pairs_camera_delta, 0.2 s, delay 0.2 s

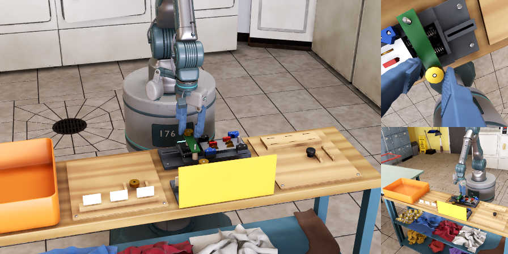R -20 9 1754, -6 86 51, -89 -27 36, 38. Base. Camera 1725, 0 -87 -48

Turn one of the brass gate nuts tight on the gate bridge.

position x=+0 y=+3 z=-4 rotation rx=+0.0 ry=-14.6 rz=-7.5 | base forward=+0 left=+0 turn_left=+0.0
